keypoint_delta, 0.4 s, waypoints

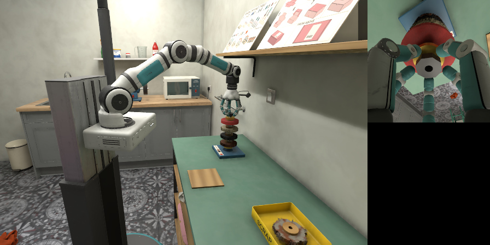R 291 322 1214, 0 100 0, -96 0 -27, 48, tips 0 -32 146, 30 -10 146, 19 26 146, -19 26 147, -30 -10 146. Base. Camera 1413, 0 30 95, 100 0 0

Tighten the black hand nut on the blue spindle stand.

R500500500498501505502501494t500499500i501500500m501501500r500500500l499500500 B500500500
